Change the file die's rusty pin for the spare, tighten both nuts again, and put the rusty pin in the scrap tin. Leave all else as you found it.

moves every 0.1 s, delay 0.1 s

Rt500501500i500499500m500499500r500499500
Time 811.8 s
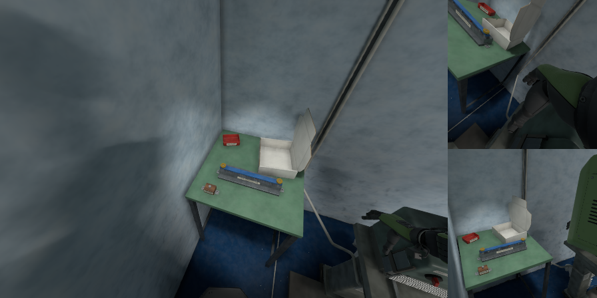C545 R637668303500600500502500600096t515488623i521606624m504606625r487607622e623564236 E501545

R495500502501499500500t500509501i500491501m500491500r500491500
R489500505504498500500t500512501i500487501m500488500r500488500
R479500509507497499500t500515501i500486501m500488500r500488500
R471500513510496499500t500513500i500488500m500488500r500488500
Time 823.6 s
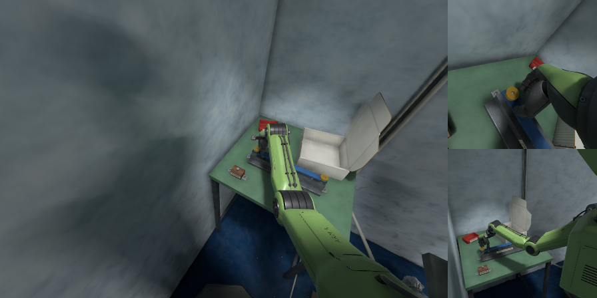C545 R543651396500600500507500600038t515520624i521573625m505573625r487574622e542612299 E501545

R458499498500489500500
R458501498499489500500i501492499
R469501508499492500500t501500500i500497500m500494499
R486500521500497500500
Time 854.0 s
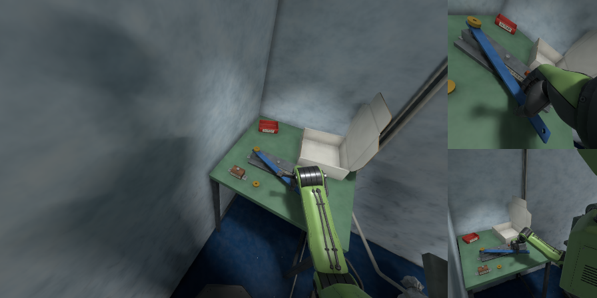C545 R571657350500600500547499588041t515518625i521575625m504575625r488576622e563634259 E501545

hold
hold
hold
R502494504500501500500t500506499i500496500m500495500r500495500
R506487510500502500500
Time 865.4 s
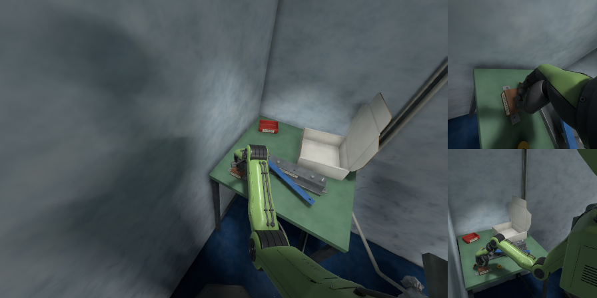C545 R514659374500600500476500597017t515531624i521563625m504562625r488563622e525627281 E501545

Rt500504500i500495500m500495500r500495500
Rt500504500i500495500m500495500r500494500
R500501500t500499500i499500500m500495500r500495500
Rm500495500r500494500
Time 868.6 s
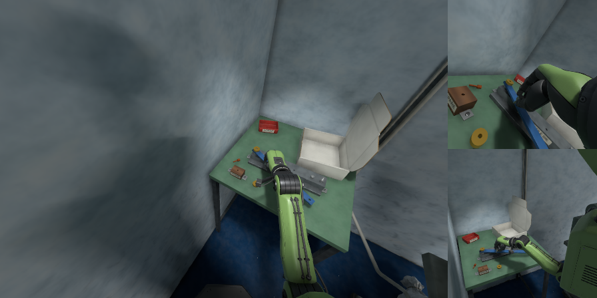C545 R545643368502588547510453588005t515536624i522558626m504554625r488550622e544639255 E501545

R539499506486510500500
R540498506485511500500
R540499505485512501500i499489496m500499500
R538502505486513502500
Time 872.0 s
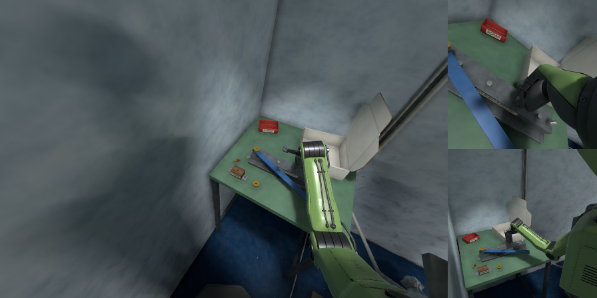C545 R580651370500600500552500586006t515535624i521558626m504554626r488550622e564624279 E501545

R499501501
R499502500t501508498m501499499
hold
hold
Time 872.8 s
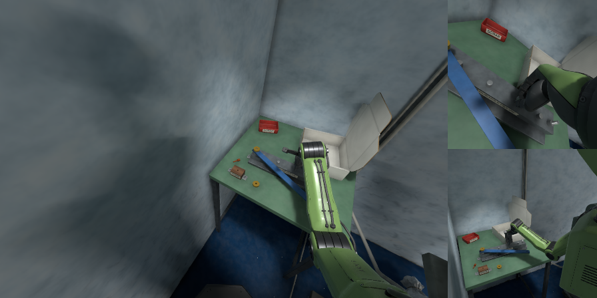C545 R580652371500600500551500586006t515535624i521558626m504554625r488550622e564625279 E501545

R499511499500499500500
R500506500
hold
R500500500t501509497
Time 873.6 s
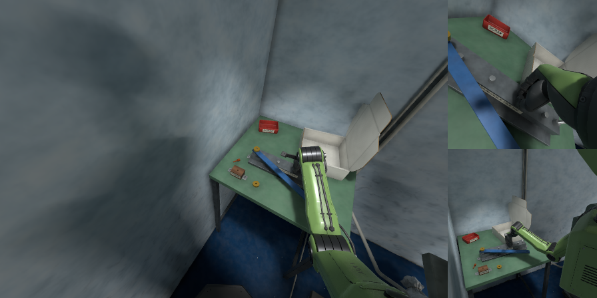C545 R580657371500600500550500586006t515535624i521558626m504555625r488550622e564626277 E501545

R500494500t500498500i500502500m500502500r500503500
R500490500t500497500i500503500m500504500r500504500
R500487500500501500500t500496500i500504500m500505500r500505500
R499486499t501489500i500511500m500514500r500519500
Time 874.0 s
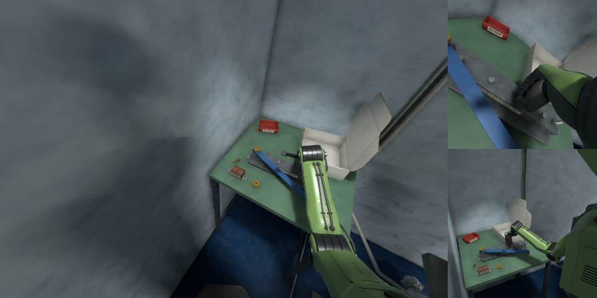C545 R580655371500600500551500586011t514533625i521560626m504557625r488553622e564625278 E501545

R497489493500501500500t501485500i500515499m500518500r500522500
R494493486
R490497477t500494500r500508500
R486498471500499500500
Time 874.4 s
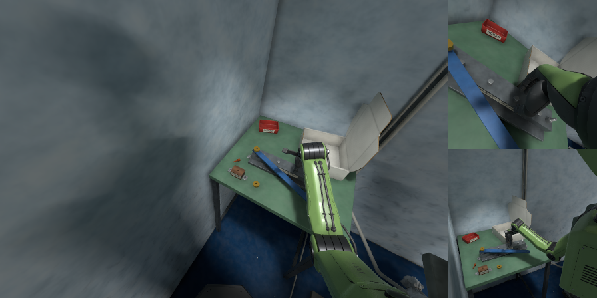C545 R579650368500600500552500586040t515519625i521575625m504574625r487574622e564626276 E501545

R484502467
R485506468500498500500
R487508474499498500500
R491508482499498500500
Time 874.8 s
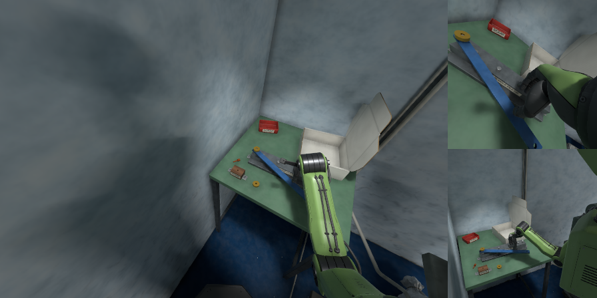C545 R573651355500600501550499586044t515517625i521577625m504576625r487576622e564631266 E501545

R494505491
hold
hold
R500500501
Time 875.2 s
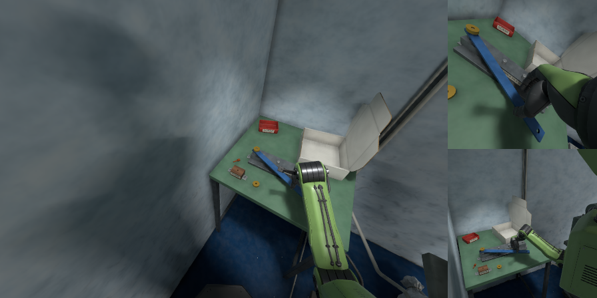C545 R570653350500600500549500587044t515517625i521577625m504576625r487576622e564633261 E501545

hold
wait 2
R501503501
R502508502
R501516501500499500500
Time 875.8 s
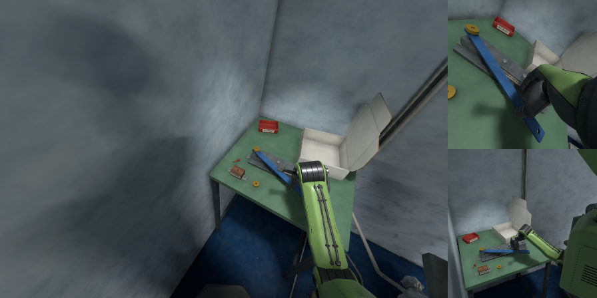C545 R571653351500600500549500587044t515517625i521577625m504576625r487576622e564633261 E501545

R500520500
R500515500500499500500
R500506500
hold
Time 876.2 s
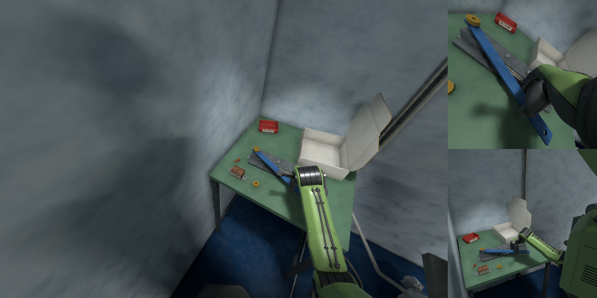C545 R571660351500600500547500588044t515517625i521577625m504576625r487576622e563634259 E501545

hold
R500503500t500510500i500492500m500492500r500491500
R500506500500499500500t500513500i500489500m500488500r500487500
Rt500513499i500489500m500488500r500488499
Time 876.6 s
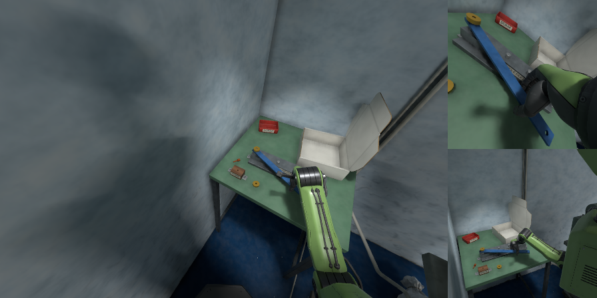C545 R571661351500600500547500588035t515522625i521572625m504572625r487572622e563634259 E501545

R500502500t500505500i500496500m500495500
Rt500498500i500496500m500496500
R500500500t500504499i499498500m500499500r500497500
Rt501511497i499495499m500497499
Rt501513496i499495498
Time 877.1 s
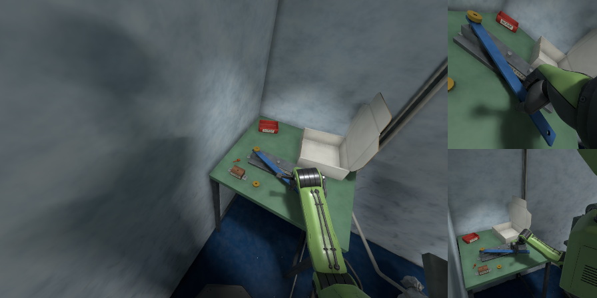C545 R571662351500600500547500588020t515528625i521564625m504563625r487562621e563634258 E501545

Rt500512497i500493498m500496499r500497500
Rt500512497i500491498m500497499
Rt500514496i500490497m500497499
Rt500516495i500488497m500498499
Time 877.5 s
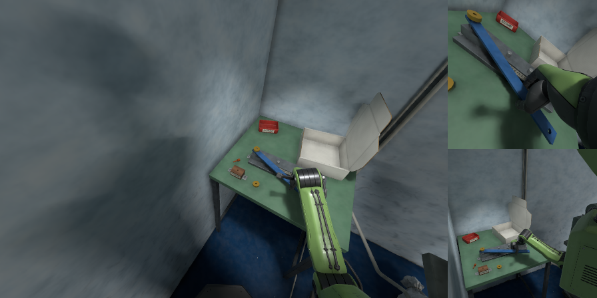C545 R571662351500600500547500588013t516533624i521563625m504559624r487558621e563634258 E501545

Rt500516494m500497499r500499500
hold
Rt499514496i500490497m500499500
R499498500t499510497i500491497m500501500
R498490499500500500500t498508498i500492498m500502501
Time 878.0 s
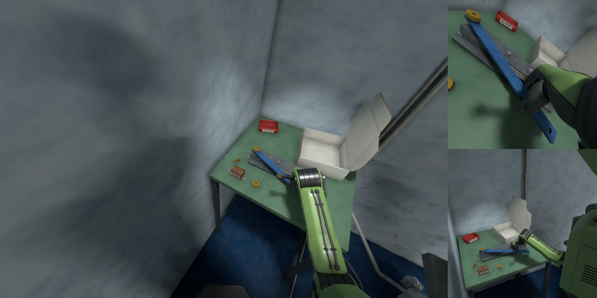C545 R571662351500600500547500588010t516535623i521564625m504556623r487557621e563634258 E501545

R498482499500501500500t498506498i500494499
R498476500501501500500t498505499m500502501
R499478500501501500500t498504499i500494499
R501484502500502500500t498503500i500494499
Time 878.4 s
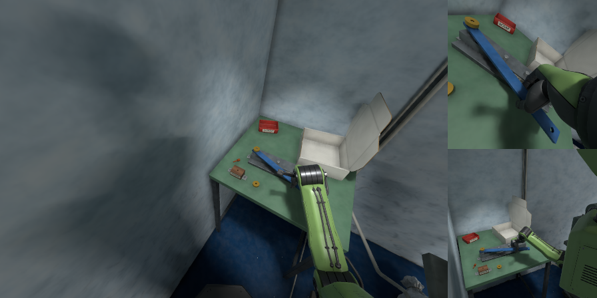C545 R571656351500600500549500587013t516533624i521565625m504558624r487557621e563634260 E501545

R506491506500502500500t498502500i500496499m500501501
R511496511500503500500t499501500m500502501
R516498514500504500500i500497499
R519498518501505500500t500502499
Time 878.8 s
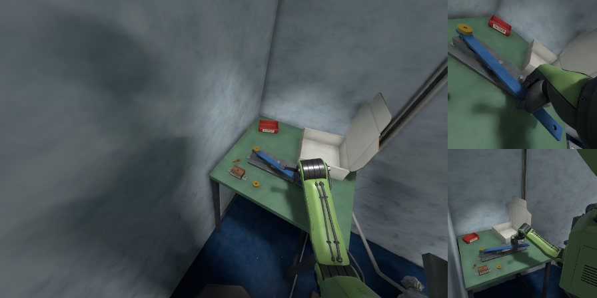C545 R574652353500600500552500586015t514531625i521564626m504559625r487557621e565632263 E501545

R521499520501505500500t500502499
R520499522500504500500t501502499
R518498521500503500500i500498500
R513498517501502500500t501504499i500498500r500498499
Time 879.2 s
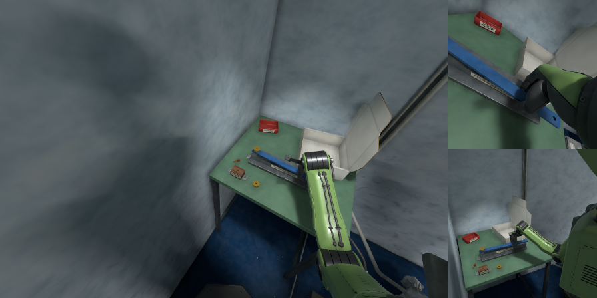C545 R582653361500600500557500582017t514529625i521563625m504560625r487559622e567628270 E501545

R510498512t502508498i500497499m500499499
R506498506500501500500t502509498
hold
Rt502510498
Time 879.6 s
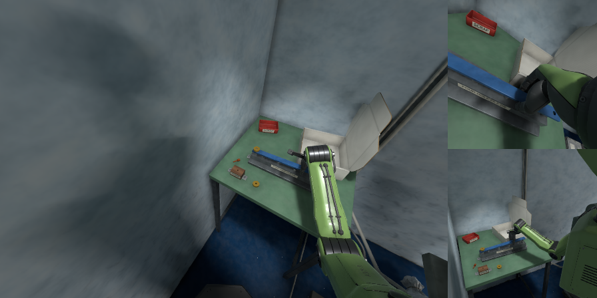C545 R586653367500600500559500581016t514529624i521561625m504560624r487560622e568625275 E501545

Rt502514497i499496499m500498500
Rt502514496r501495498
Rt502512497i499495499
Rt501508497i500497499r501496499
Rt501505499i500498500m500500499r500497499
Rt501504499i500499500m500501500
Rr501496498
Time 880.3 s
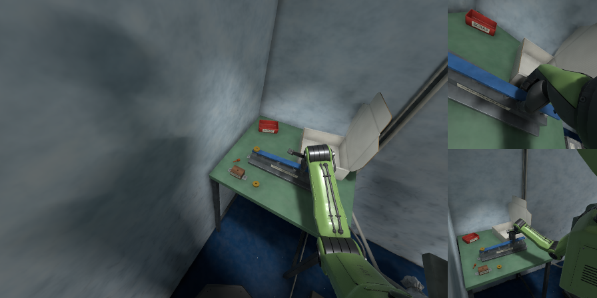C545 R586653367500600500559500581014t514531624i521562625m504559624r487561622e568625275 E501545

Rr501497499
Rt501504499
Rr500498499
R501497499t501503499i500499499r500497499
hold
Rt501505499r500496499
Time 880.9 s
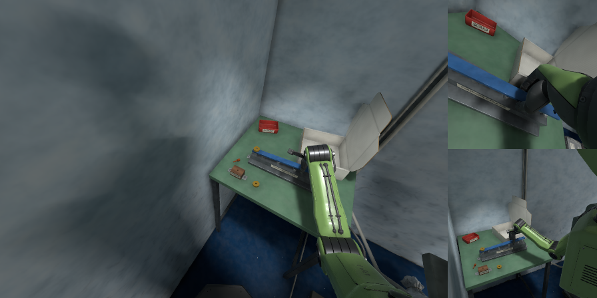C545 R586652367500600500559500580016t514530624i521562625m504560625r487561622e568625275 E501545

Rt501509498i500496499m500499499
Rt501514496i500494498m500498499r501495498
R500499499t501516495i500492498m500497499r501494498
R500500499t501515496i500493498
R500502499t501513496
R500504499t501509498
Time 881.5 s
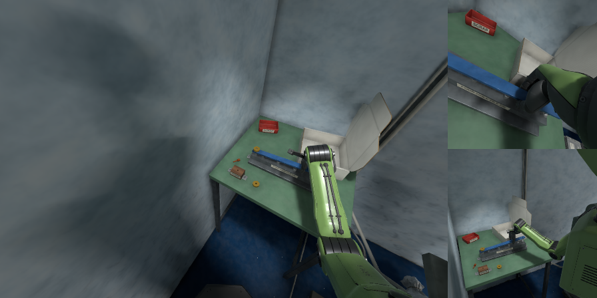C545 R586653366500600500559500581009t514535623i521560624m504557624r488559622e568625275 E501545

R500507499t501505499i500497500m500501501r500498499
R500508499500499499500t501503499i500498500
R500507499t500502500i499500500m500502501
Rm500501500r500499500
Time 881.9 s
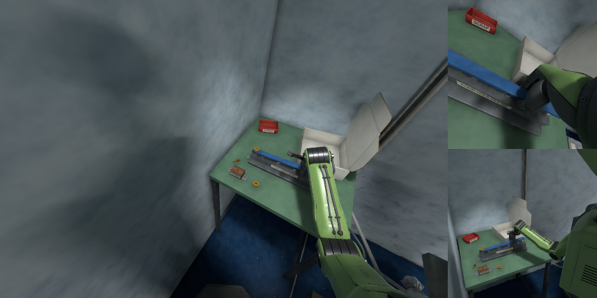C545 R586655366500600500559500581008t514536623i521560625m504558624r488558621e568625275 E501545

Rt501500500r500501500
R500501500500500500500t501495501i500502501m500503501r500505501
R500501500
Rt500496501
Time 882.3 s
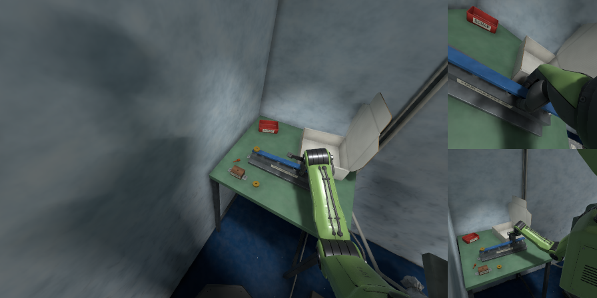C545 R586656366500600500558500581009t515536623i520560625m504559625r488559621e568626274 E501545

R500498500r500501500
R500494500500501500500
R500490500
R500488500500501500500
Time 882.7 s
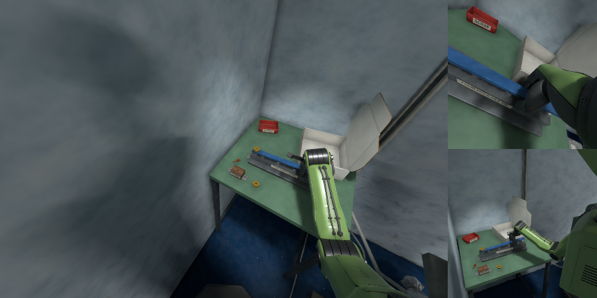C545 R586656366500600500559500581015t515532624i521562626m504561626r488562622e568626274 E501545

R500491500
R500494500
Rr500499499
Rt500503500
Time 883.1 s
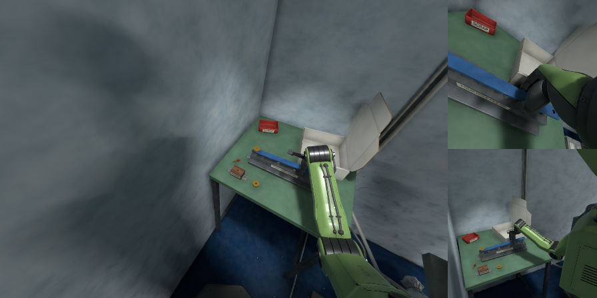C545 R586653366500600500559500581017t515530625i521563626m504561626r488563622e568625275 E501545

Rt500503499i501498499
Rr500498499
Rt500504499
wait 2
Rt500505499r500498499
hold
R500501499t501505499i499498500r500497499
R500504499
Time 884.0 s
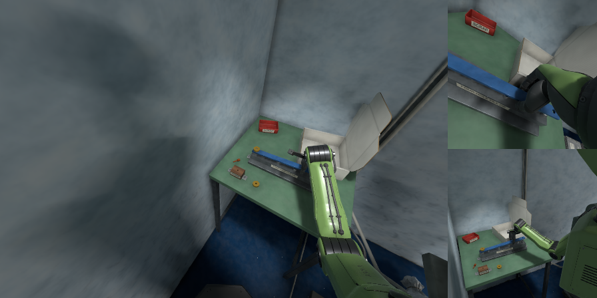C545 R586653366500600500559500581016t515531625i522562625m504561626r487563621e568625275 E501545

R500509499500499500500t501505499
R500511500t501506499
hold
R500501499r501496499
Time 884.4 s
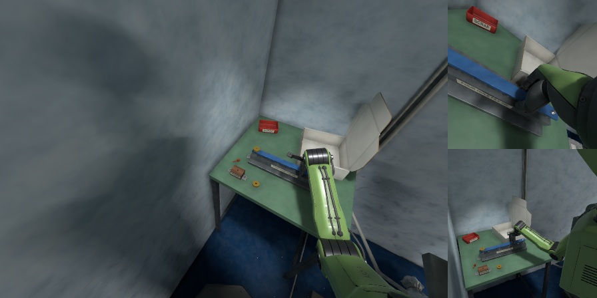C545 R586657366500600500558500581015t515531625i521562626m504561626r487563622e568626274 E501545

R500499499t501505498i500498499
hold
Rt501502499i500502500m500504500r501499499
Rt501492500i500512500m500513500r501505499
Rt501485499i500519499m500519499r501514499
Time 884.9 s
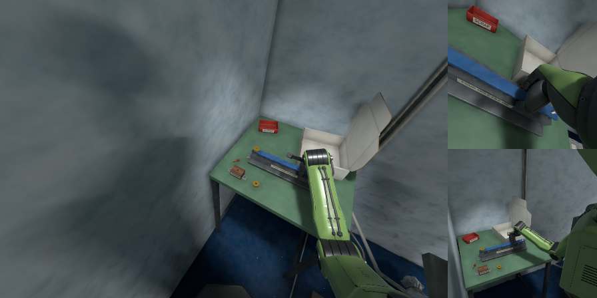C545 R586657366500600500558500581017t515531624i521563625m504563625r488564622e568626274 E501545

Rt500483499m500513500r501515499
Rt499490500i500506500m500505500r500511500
Rt499497501r499503501
R500500500i500498501
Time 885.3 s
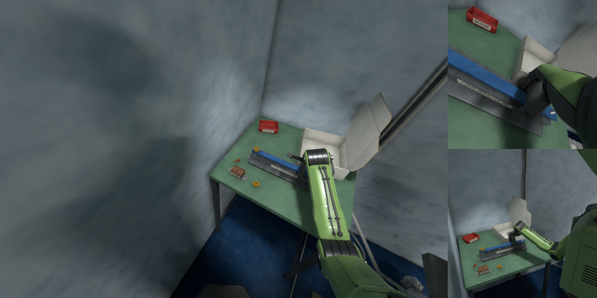C545 R586656366500600500558500581049t515515624i521579625m504579625r489580621e568626274 E501545

R500494500
R500488500500501500500
R500483500
R499483500
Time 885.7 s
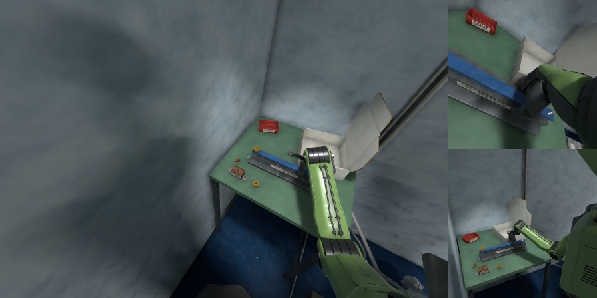C545 R586653366500600500559500581048t515516624i521578625m504578625r488579622e568625275 E501545

R494485499499497499500
R487489498498492497500
R476490496498489497500
R467492493498487498500
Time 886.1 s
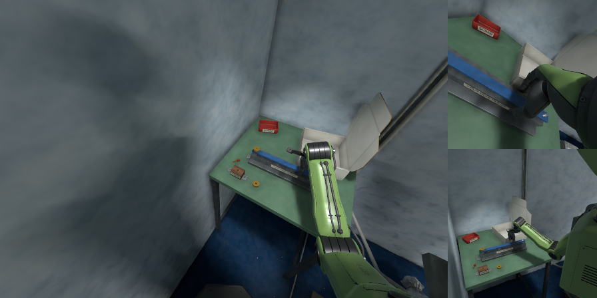C545 R583648366503600499554500584047t515516624i521578625m504578625r488579622e567625276 E501545

R457494491499486500500
R452497490499485501500
R448500490500485502500
R448504490500486503500
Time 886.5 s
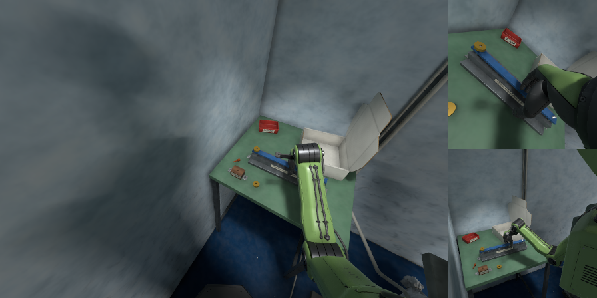C545 R566646362503600498536501593047t515516624i521578625m504578625r488579622e560629274 E501545

R450512490500486504500
R453519491500487503500
R462525493501488502500
R471527495501490501500
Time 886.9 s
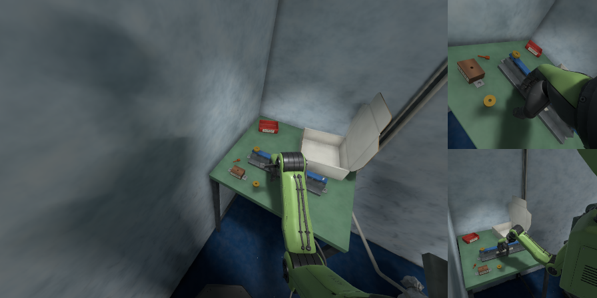C545 R546651358499600499517501599047t515516624i521578625m504578625r488579622e547634270 E501545

R480525497501492500500
R487519498501493499500
R494511499
R498504500500498499500
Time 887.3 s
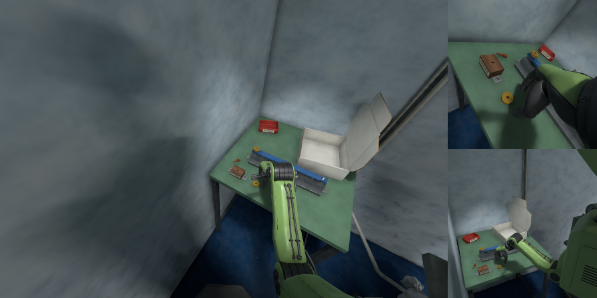C545 R539660357500600500505500600047t515516624i521578625m504578625r488579622e540636264 E501545

hold
R500499500500500500500
hold
R499500500
hold
R500500500
